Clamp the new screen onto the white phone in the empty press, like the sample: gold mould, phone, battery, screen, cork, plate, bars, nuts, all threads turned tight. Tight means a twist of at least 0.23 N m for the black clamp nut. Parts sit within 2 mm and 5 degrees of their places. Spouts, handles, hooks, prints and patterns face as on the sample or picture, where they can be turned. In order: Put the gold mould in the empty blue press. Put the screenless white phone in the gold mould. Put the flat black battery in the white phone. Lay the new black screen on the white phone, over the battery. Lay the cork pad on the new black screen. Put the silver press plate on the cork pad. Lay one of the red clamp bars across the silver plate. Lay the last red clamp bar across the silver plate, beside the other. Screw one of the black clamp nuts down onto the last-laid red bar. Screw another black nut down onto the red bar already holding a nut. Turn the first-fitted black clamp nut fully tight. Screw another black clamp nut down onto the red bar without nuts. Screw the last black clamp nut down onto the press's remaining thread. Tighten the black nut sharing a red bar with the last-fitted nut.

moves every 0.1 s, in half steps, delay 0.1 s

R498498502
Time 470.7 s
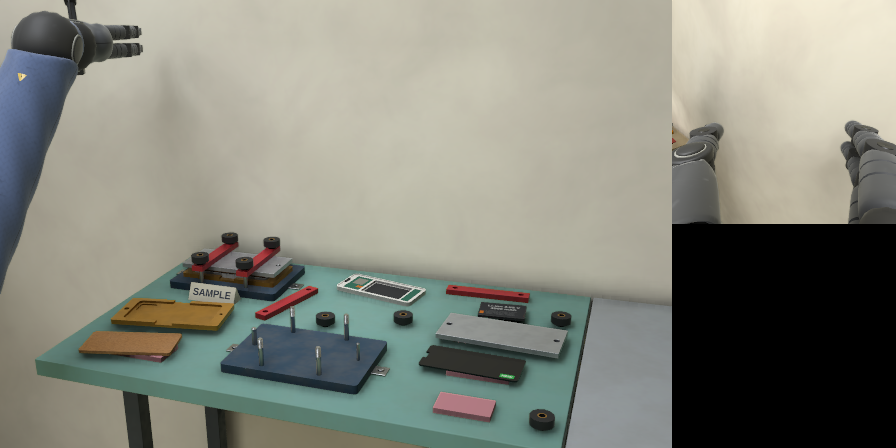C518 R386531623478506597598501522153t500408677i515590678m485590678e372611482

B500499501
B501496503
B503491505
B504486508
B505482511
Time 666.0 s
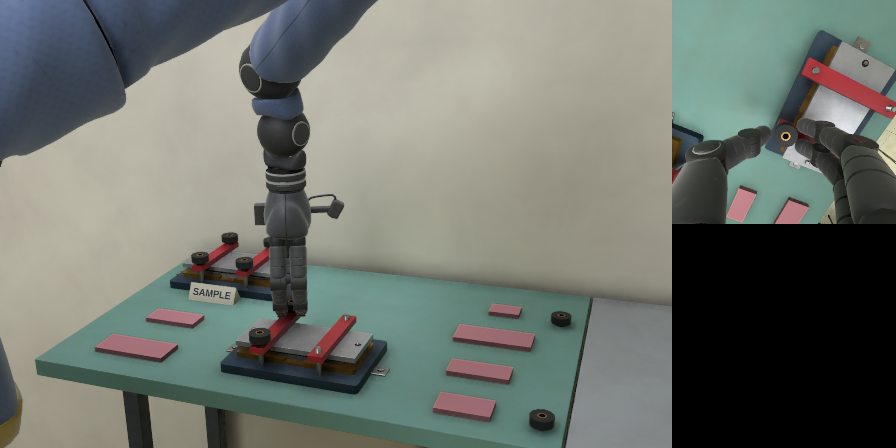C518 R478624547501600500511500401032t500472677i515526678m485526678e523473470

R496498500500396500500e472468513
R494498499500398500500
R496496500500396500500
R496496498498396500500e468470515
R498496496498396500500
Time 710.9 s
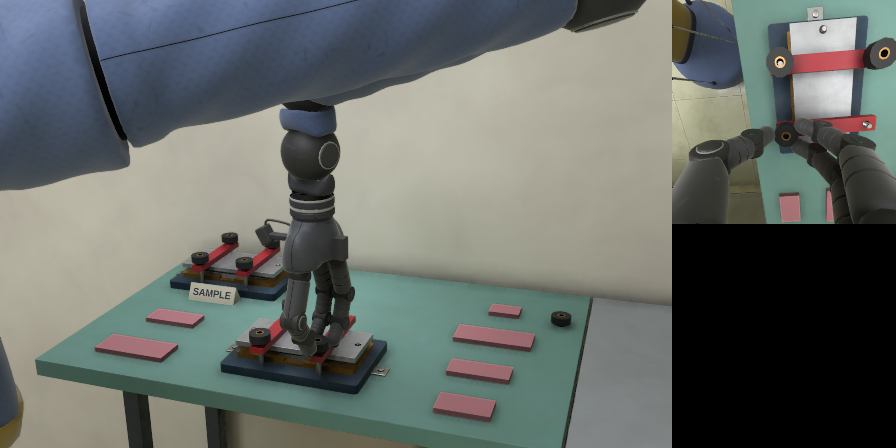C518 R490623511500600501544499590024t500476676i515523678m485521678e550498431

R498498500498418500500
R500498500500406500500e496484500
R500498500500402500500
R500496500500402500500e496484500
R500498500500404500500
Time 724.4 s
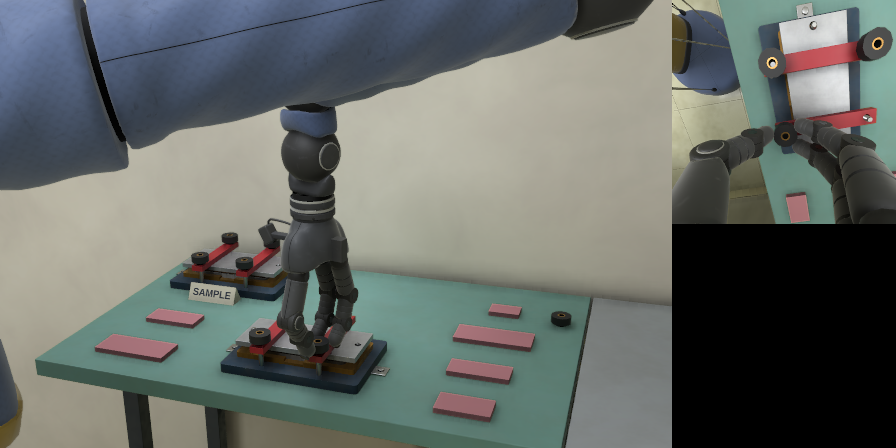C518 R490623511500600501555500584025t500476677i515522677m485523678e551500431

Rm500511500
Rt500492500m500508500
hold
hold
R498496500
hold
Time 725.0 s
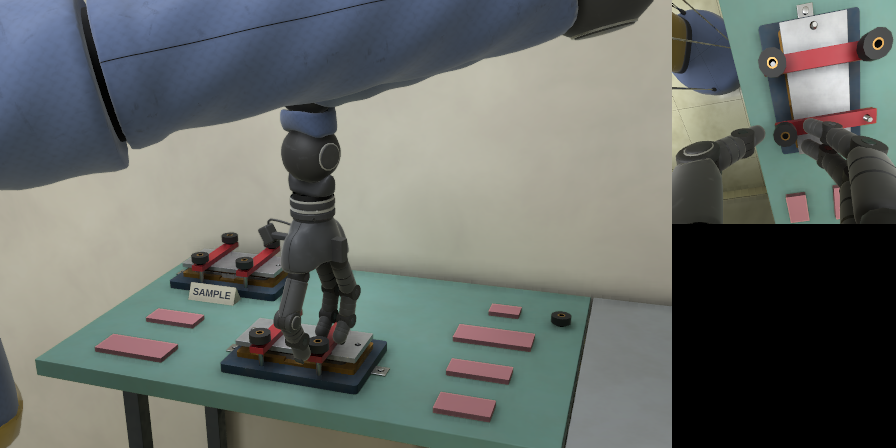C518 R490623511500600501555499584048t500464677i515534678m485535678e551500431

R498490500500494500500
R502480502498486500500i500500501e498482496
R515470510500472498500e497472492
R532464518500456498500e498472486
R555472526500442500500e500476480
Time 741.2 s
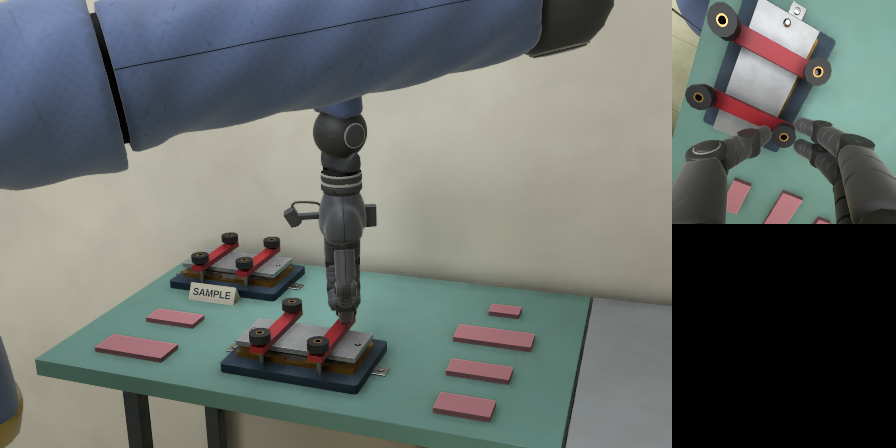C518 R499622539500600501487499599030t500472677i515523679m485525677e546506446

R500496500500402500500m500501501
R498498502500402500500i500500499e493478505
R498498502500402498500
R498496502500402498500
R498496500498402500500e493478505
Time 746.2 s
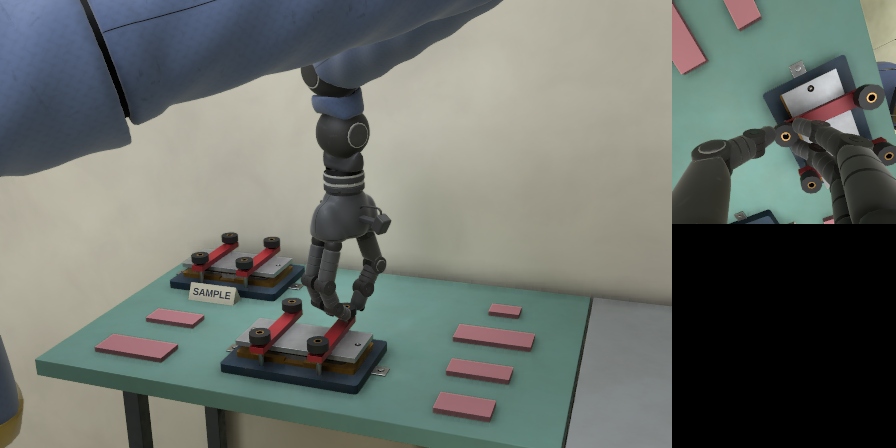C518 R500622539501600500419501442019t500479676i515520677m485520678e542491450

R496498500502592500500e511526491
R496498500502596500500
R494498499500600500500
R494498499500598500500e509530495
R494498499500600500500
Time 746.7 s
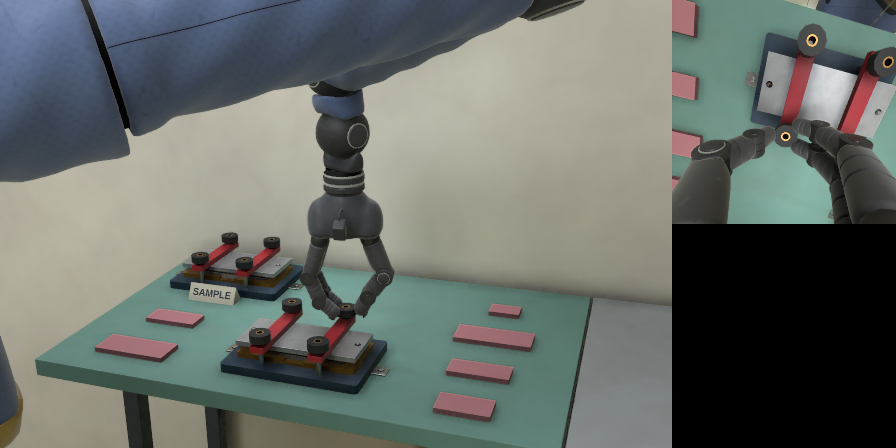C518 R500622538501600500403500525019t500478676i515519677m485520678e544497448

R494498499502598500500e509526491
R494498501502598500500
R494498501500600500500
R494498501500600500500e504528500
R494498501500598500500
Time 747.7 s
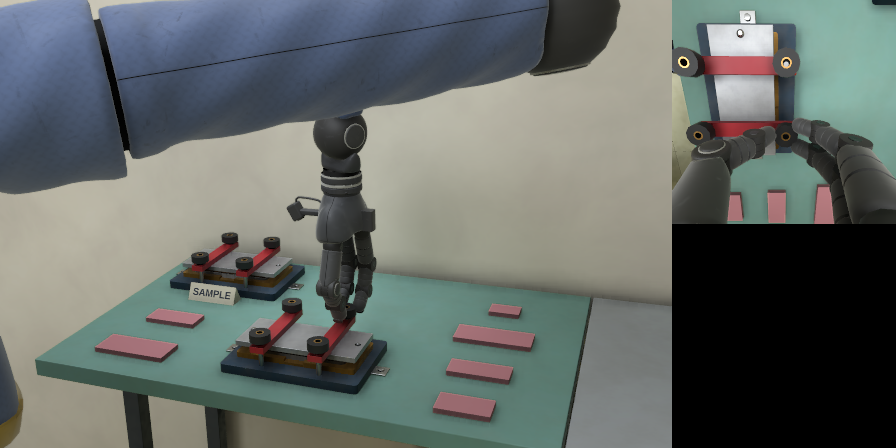C518 R499623538500600500547500588019t500478676i515519677m485520678e547510446

R496498502
hold
hold
R496498502500496498500t500506498i500496499m500496499e498486502
R496498502500490500500t500499500i500499500m500499500e496474504
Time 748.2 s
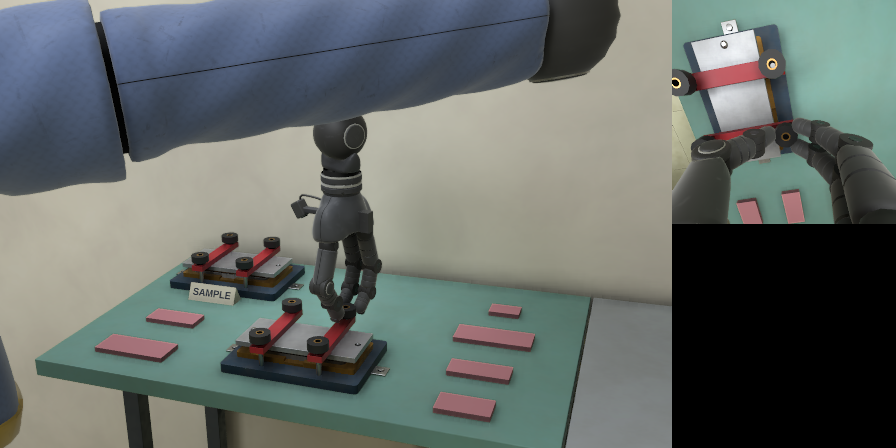C518 R499623538500600500556500583019t500478676i515519677m485520678e547512445

R496498502500472500500t500498500i500501500m500501500
R496498500500452500500t500498500i500503500m500503500
R498498500500428500500t500497500i500504500m500504500
R498498500500412500500e496478502
R498498500500404500500m500502500
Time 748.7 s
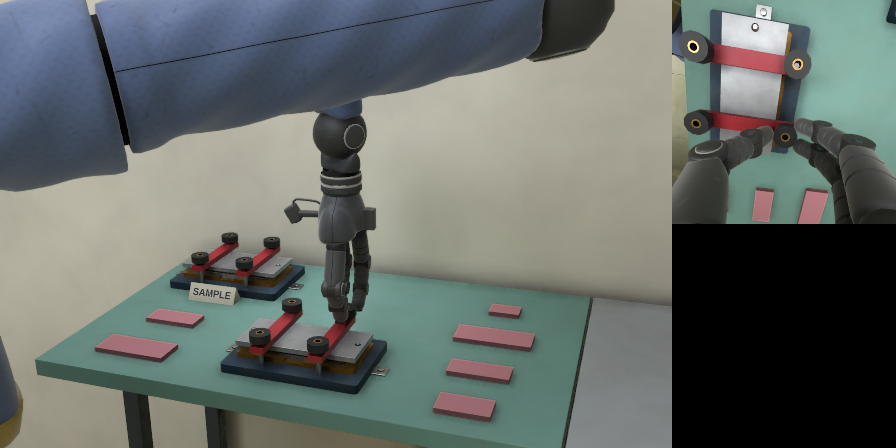C518 R499623539500600501517499598027t500474676i515523678m485524678e546507446

R500496500500402500500i500502500
R502496500500404500500t500499500m500501500e496482502
R500496500500404498500
R498498500498404498500e491472509
R498498502498400500500i500501500
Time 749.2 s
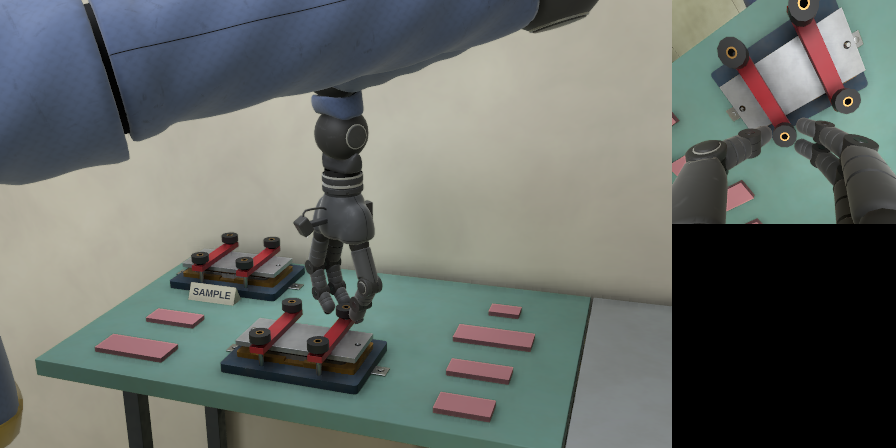C518 R500623538501600501434500575030t500473676i515525678m485526678e545500447

R498496504500400500500
R500496502500398500500e491476505
R500496500500398500500
R498498502500398500500e489474509
R498498502500400498500
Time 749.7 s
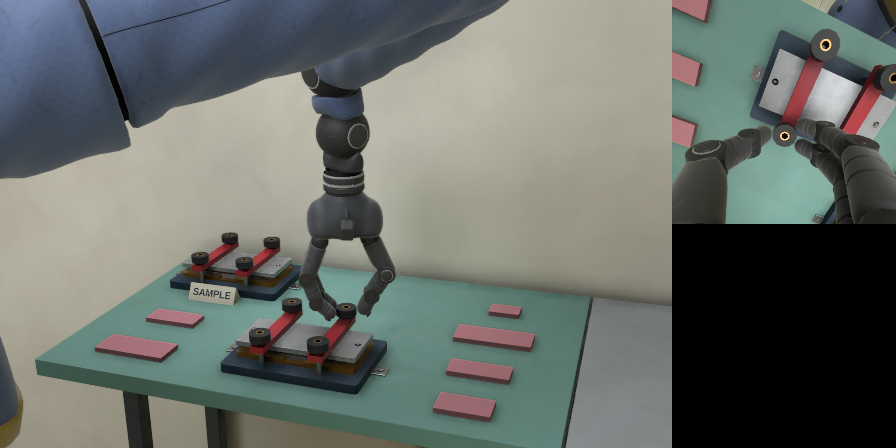C518 R500623539500600501400500492031t500473676i515526678m485526678e542492449

R496496502500398498500e487474513
R496496502500398500500
R496496502500398500500e485472512
R496498502498398500500
R496498502500398498500e480468516
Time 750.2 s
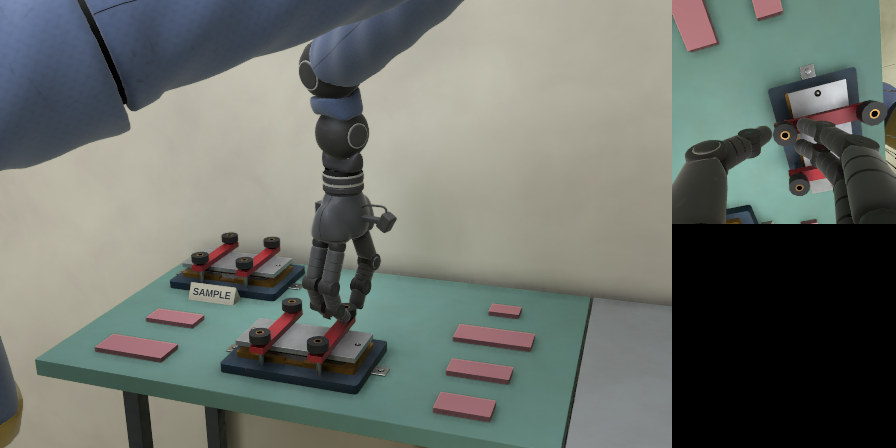C518 R500623539500600501447501415031t500473676i515526678m485526678e539484451

R496498500500398500500
R496496500500398500500
R496496500500400500500e483472512
R496498500500398500500
R496496500500398500500
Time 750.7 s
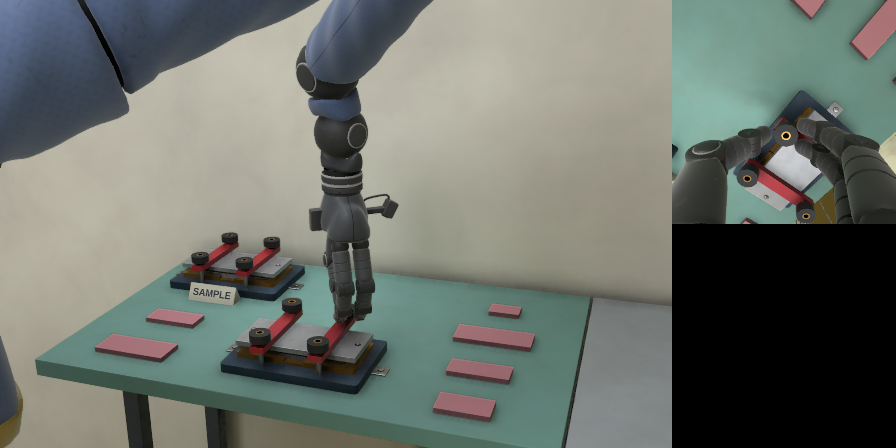C518 R499623539500600501536500407031t500473676i515526678m485526678e534475455

R496498498500400498500e476470515
R496496500500398498500
R494496497500400500500
R498496498500398500500e476472513
R498498498498398500500
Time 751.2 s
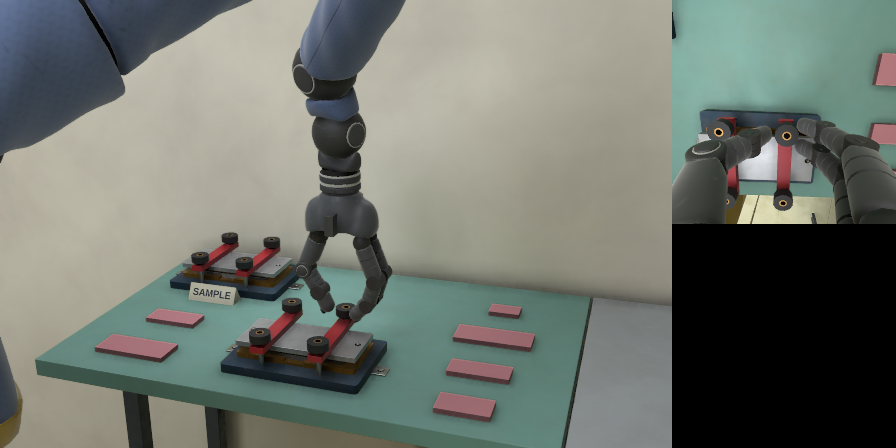C518 R499623539500600501596500473031t500473676i515526678m485526678e527466458

R498496500498398500500
R496498498500414500500
R498496498500452500500
hold
R498498500
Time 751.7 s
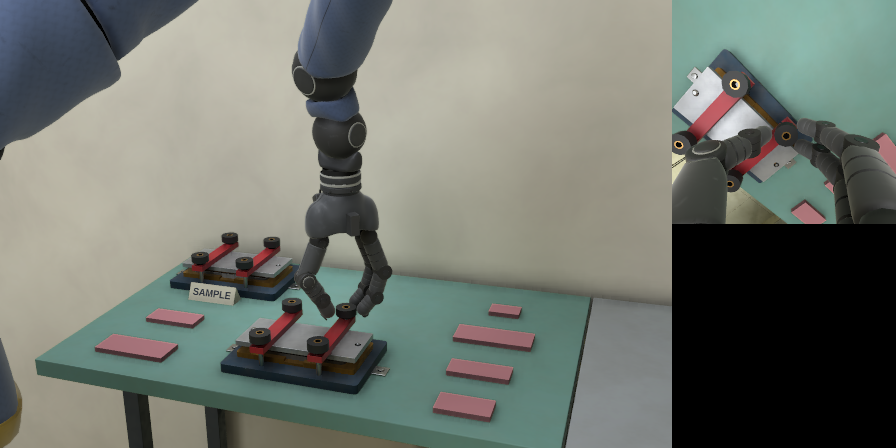C518 R499622539500600500592499540031t500473676i515526678m485526678e521459462

hold
hold
R496498502t500502500i500498500m500498500
R496498502500504500500t500504500i500496500m500495500e513516495
R496498502500512500500t500504500e517520494
R498498500500526500500t500504500i500496500m500499500
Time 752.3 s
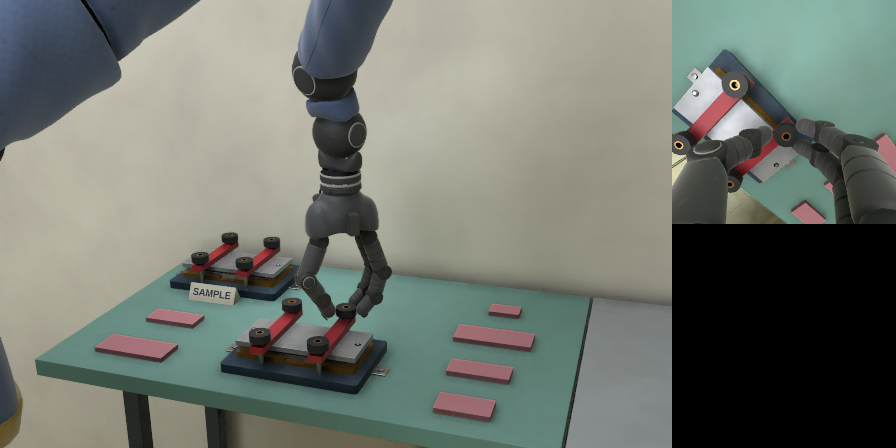C518 R499623539500600500592500539027t500474676i515524678m485524678e522460461

R498498502500556498500t500504500i500496500
R498498502500584498500t500501500i500500501m500498499
R498498502502600500500t500505498i500497499m500494498
R498498502502602500500t500510496i500492497m500490497e528538485
R498500502500604500500t500512495i500491496m500490497
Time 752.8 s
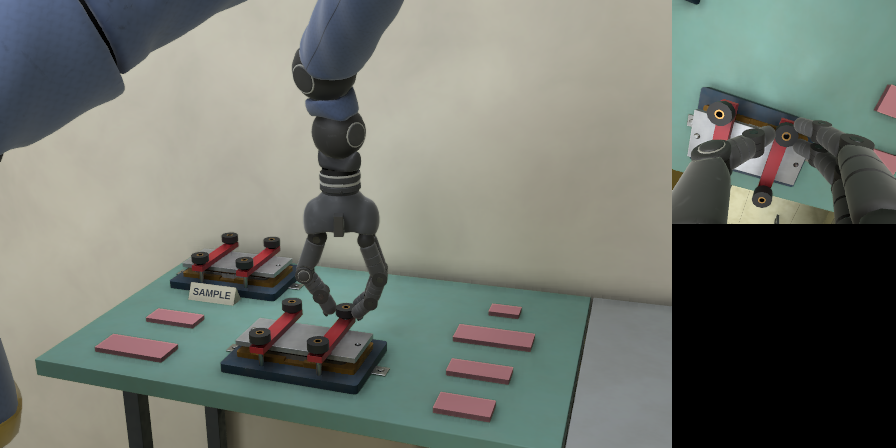C518 R499622539501600501598500483023t500478677i515522678m485523678e528467458

R498498502500604500500t500511496
R498498502500604500500t500511496i500491497m500490497e526538487
R498498502500604500500
R498498502500604500500
R498498500500604500500e521538488
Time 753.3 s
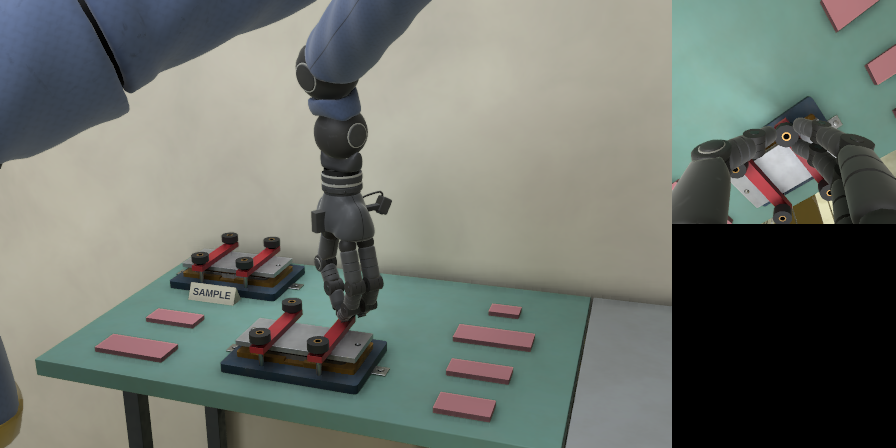C518 R499623540500600500543500410020t500479676i515521677m485521678e534476455

R498498500502602500500
R496498500502604500500e517534490
R496498500500602500500
R496498500500600500500
R496498500500598500500e515538492
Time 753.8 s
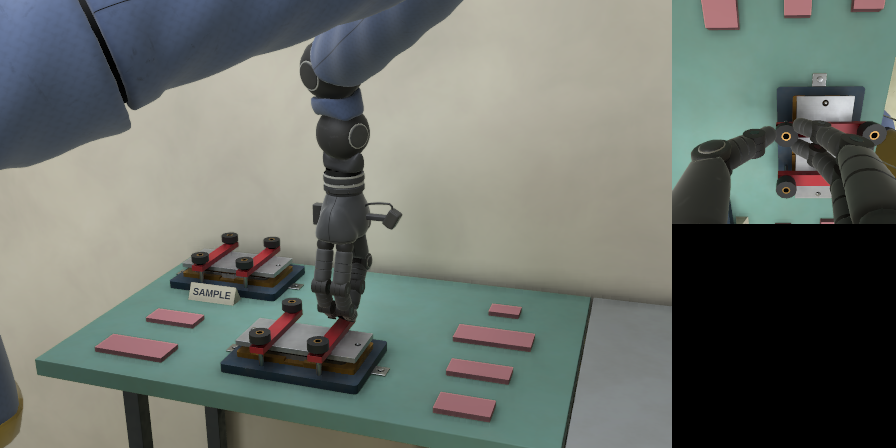C518 R500623539500600501451501413020t500478676i515521677m485521678e539485451

R496498500500598500500
R496498500500600500500e511532495
R494498499500600500500
R494498499500598500500
R494498501502598500500m500492498e511530491
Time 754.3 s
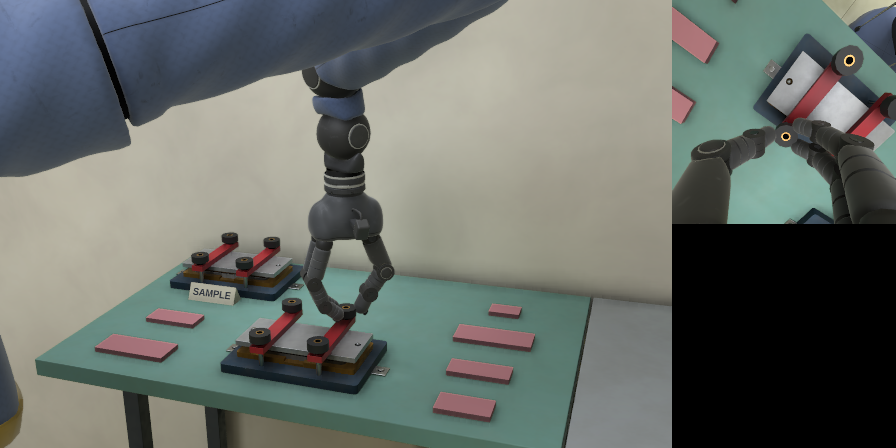C518 R500623539500600500401500485020t500478676i515520677m485520677e543493449

R494498501502600500500
R494498501500598500500
R494498501500598500500e506530499
R494498501500598500500
R494498501500600500500e506528497
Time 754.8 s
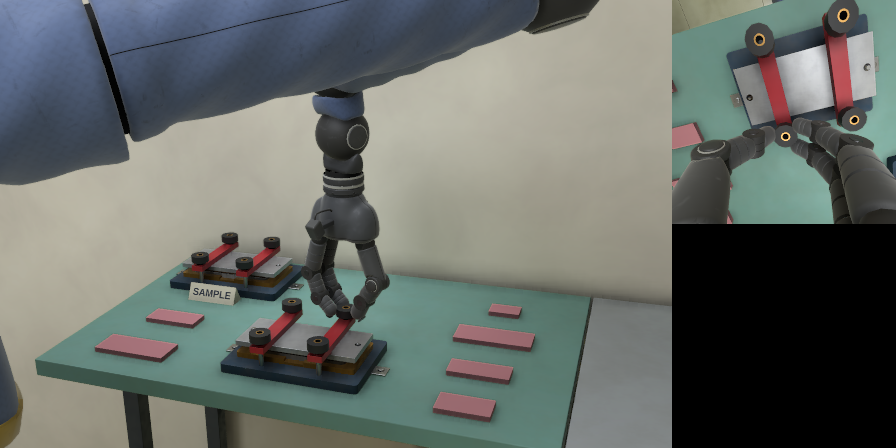C518 R500623538500600501427500568020t500478676i515520677m485520678e545501447

R494498501502598500500
R494498501502598500500e504524496
R494498501500598500500
R494498503500598500500
R494500503502596500500
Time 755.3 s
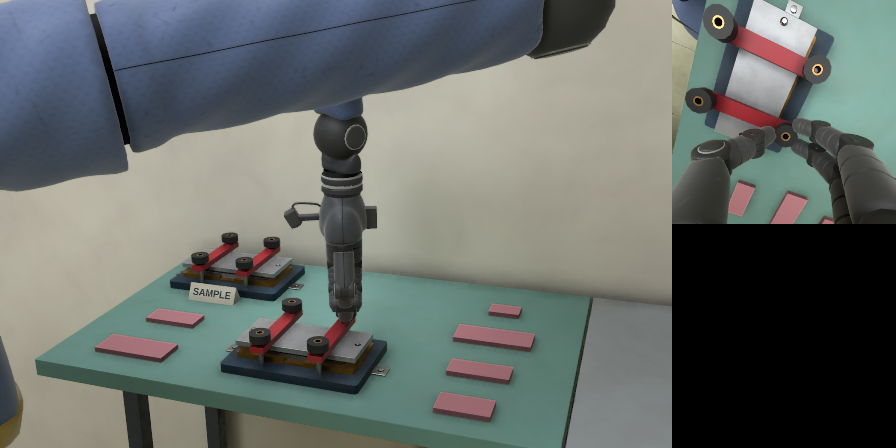C518 R499623538501600500509499600020t500478676i515520677m485520678e546507446

R494498501502566500500e502518498
R494498501500528500500
Rt500511496i500494498m500493497
R496498502500500500500i500493498
R498498500t500512496m500492497
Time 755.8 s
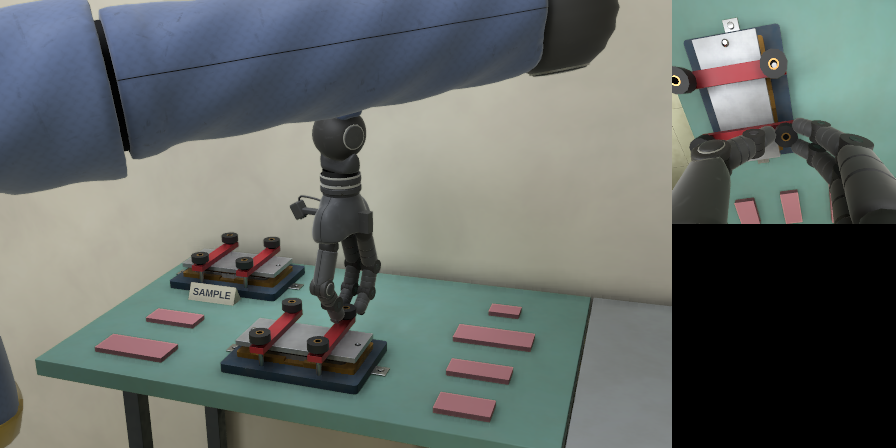C518 R499623538501600500554499584020t500478676i515520677m485521678e547510446

hold
hold
hold
Rt500511496m500492498
R496498502500498500500t500505498i500496499m500496499e498496504
R496498502500492500500t500499500i500501500m500501500e495484506
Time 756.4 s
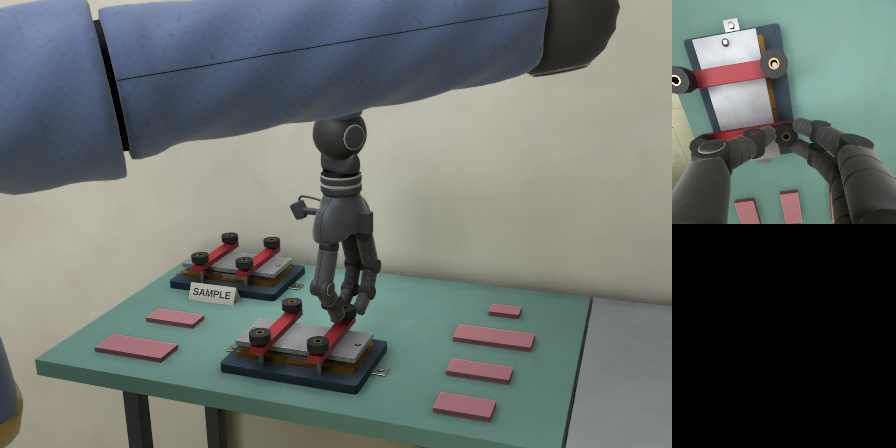C518 R499623538500600500554499584020t500478676i515520677m485521678e547510446

R496498502500474500500t500498500i500502500m500502500e496480504
R496498502500454500500t500498500i500503500m500503500
R498498500500430500500t500497500i500503500m500503500
R500498500500412500500t500498500e496484504
R500498500500404500500m500502500
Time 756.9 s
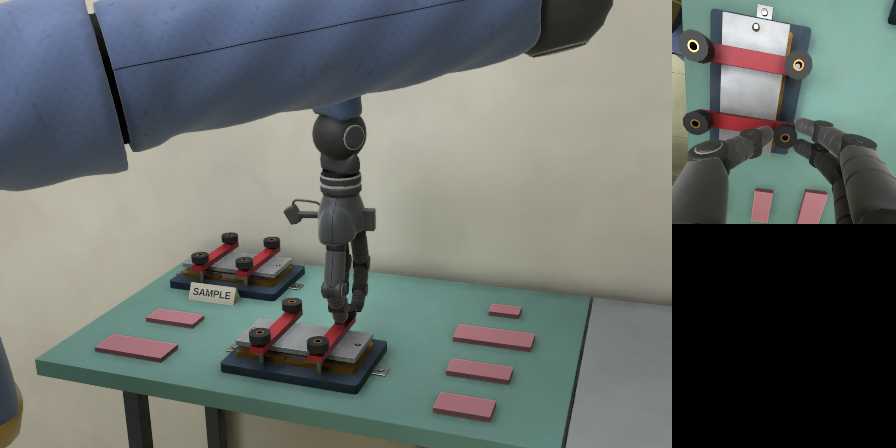C518 R499623538500600501515499599027t500474676i515524678m485524678e546506446

R500496500500404498500i500501500
R500496500500402498500e494474503
R500498502498402500500
R500498502498404500500t500499500i500501500
R498498500500402500500e494478503
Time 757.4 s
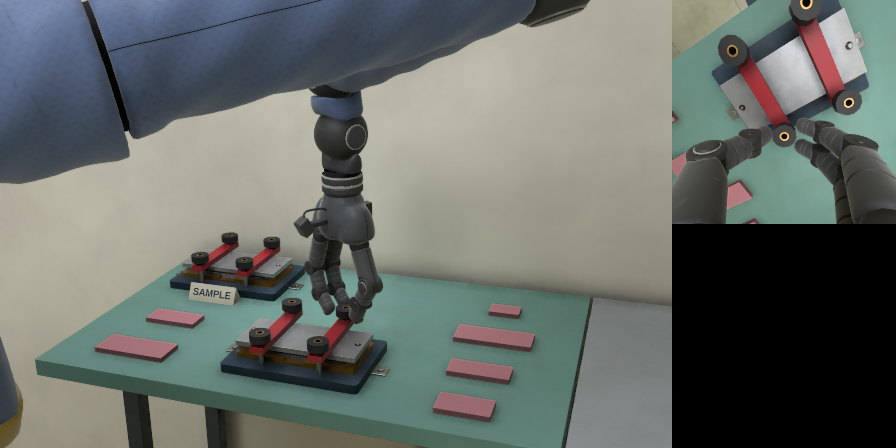C518 R500623539501600501440500580029t500474676i515525678m485526678e544499448

R498496500500400500500
R500496502500398500500e489472509
R498498504500398500500
R498498502500398498500
R498496502500398498500e487472511
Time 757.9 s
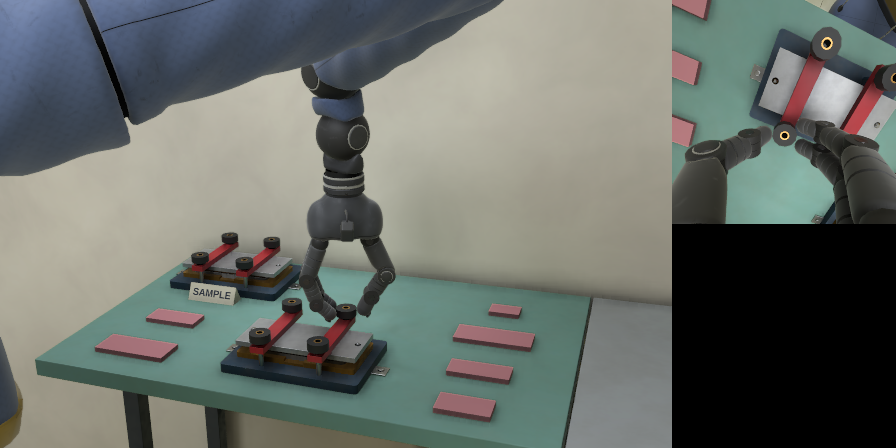C518 R500623539500600501400500501031t500473676i515526678m485526678e542491449

R498496502500400500500
R496496502498400500500e485470512
R496498502498400500500
R496496502500398498500e482470514
R496496502500398500500
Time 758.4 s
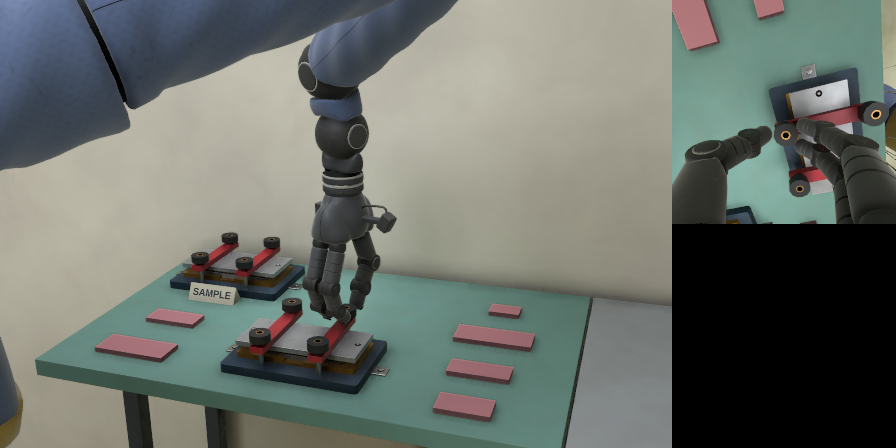C518 R500623540500600500447500415031t500473676i515526678m485526678e538483453

R496498500500398500500e483470512
R496498500500398500500
R494496499500398500500
R496496500500400500500e478470514
R496498500500400500500
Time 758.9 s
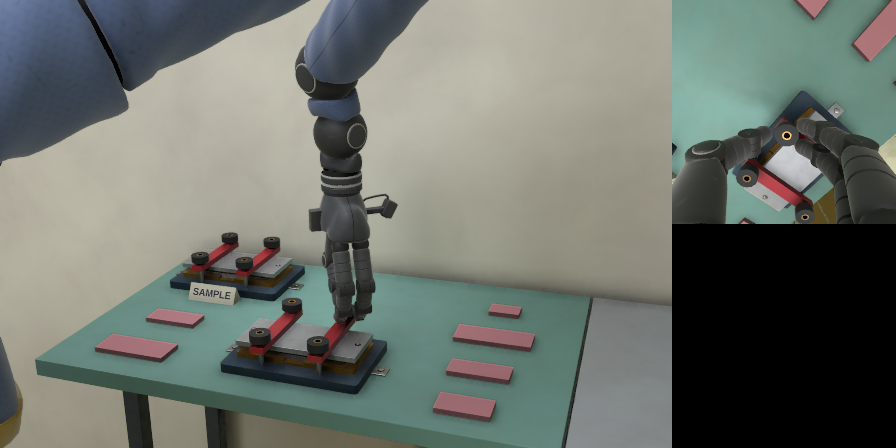C518 R499623540500600501537500407031t500473676i515526678m485526678e533474456

R496496500500398500500
R496498498500400500500
R498496498500400498500e474468515
R496496500500398498500
R496496500500398500500
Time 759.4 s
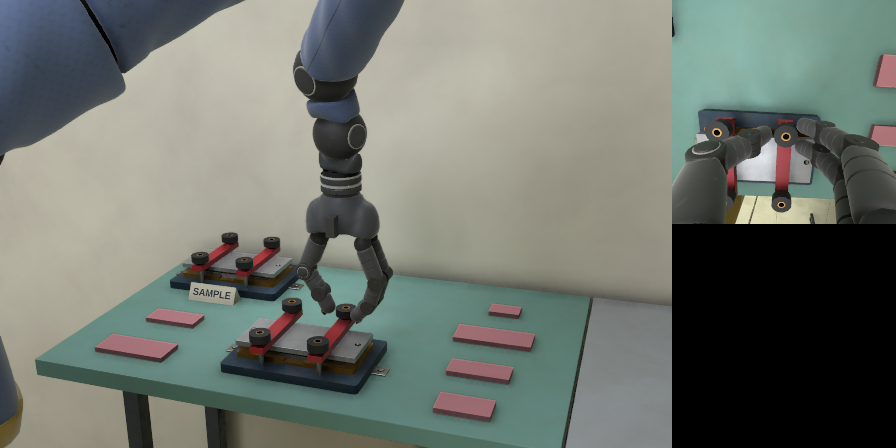C518 R499623539501600501594500466031t500473676i515526678m485526678e526465459

R496498498498398500500e472472517
R498498498498414500500
R498496500500452500500
hold
hold
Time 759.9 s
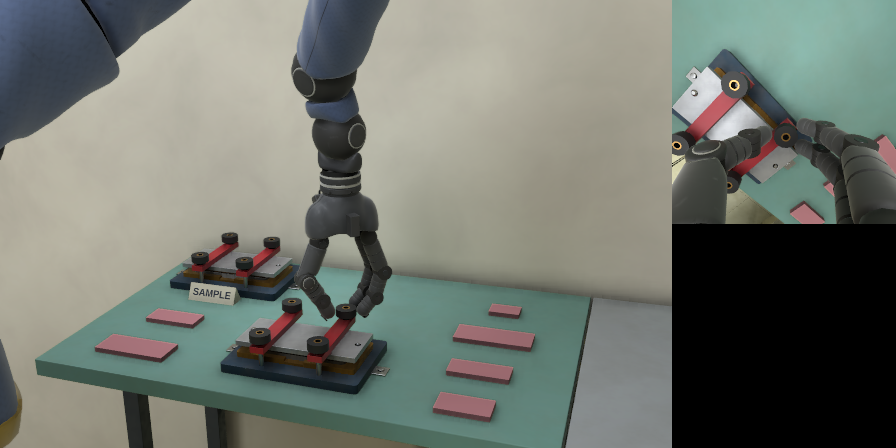C518 R499623539501600501591499541031t500473676i515526678m485526678e519458463

hold
R496498500500502500500t500504500i500496500m500495500
R496498498500504500500e517518492
R496498498500512500500t500504500i500496500e534534482
R498498498500526500500t500504500i500496500m500500499e547554475
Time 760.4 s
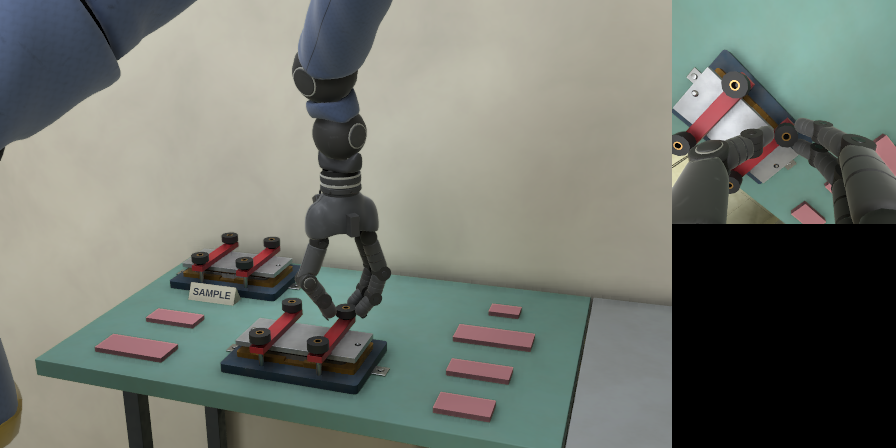C518 R499623539500600501592499539025t500476676i515523678m485523678e521459462

R498498500500556500500t500504500i500501500m500500499e549562475
R498498502500586500500t500501500i500499500m500498500
R498498502500600500500t500505498i500495499m500494499
R498500502500604498500t500510496i500491497m500490497
R498500502500604500500t500512495i500491497m500491497
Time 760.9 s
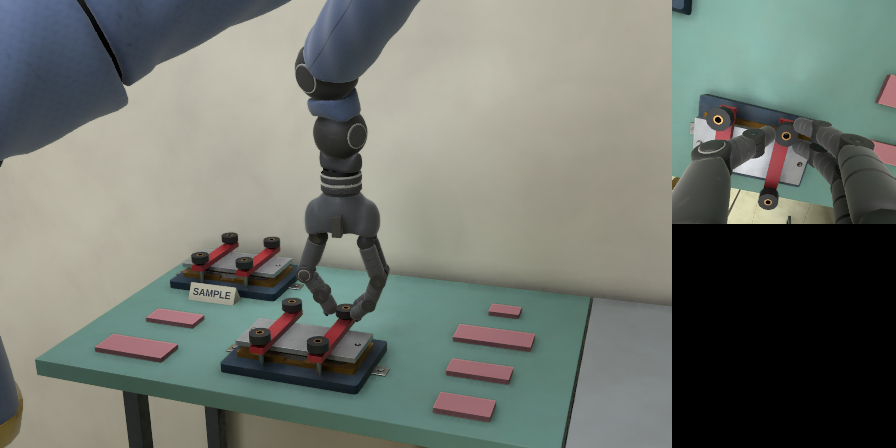C518 R499623539500600501597500474021t500478676i515521678m485522678e531471456

R498498502500602500500i500490497m500491498e521538490
R498498500500604500500
R498498500500604500500i500491497
R498498500500604500500m500492497e519536490
R498498500500602500500
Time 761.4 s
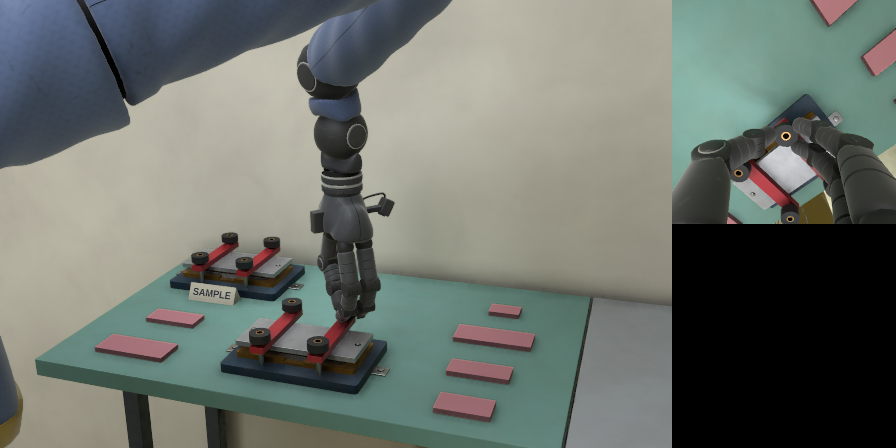C518 R499623539500600501535501406020t500478676i515520678m485520678e537481453

R498498500500602500500
R498498500500600500500e515534490
R498498500500600500500
R498498500500598500500
R498498498500598500500e509522495
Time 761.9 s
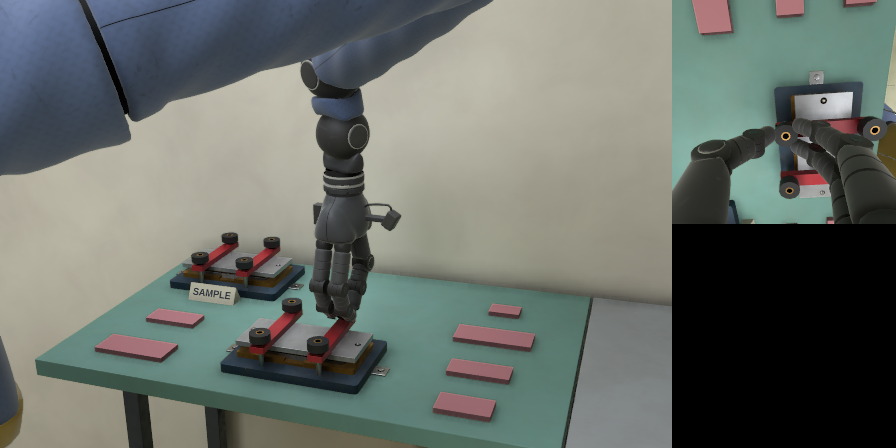C518 R500623539500600500446500416020t500478676i515520677m485520677e541489450

R498498498500596498500e504508496
R496498498500592498500
R496498498502594500500e509526493
R496498498502596500500
R496498498500598500500
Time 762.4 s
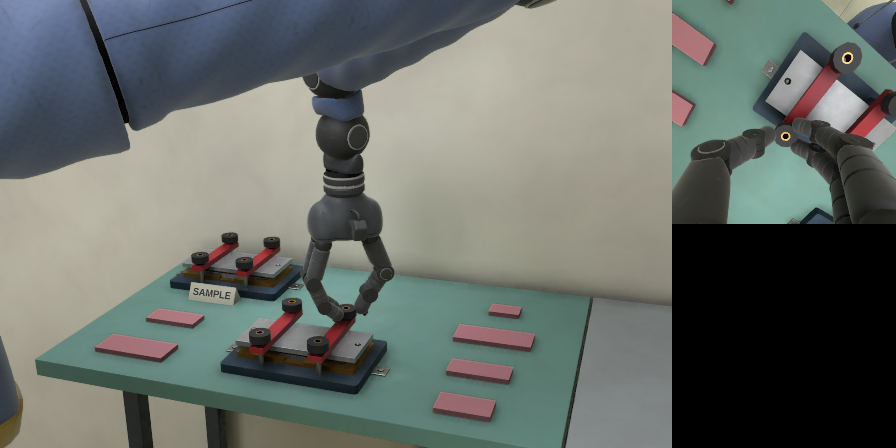C518 R500623539501600501401501487020t500478676i515520677m485520677e543494448

R496498500500600500500e509530495
R494498499500600500500
R494498497500598500500
R494498499500598500500e509528493
R494500499502598500500
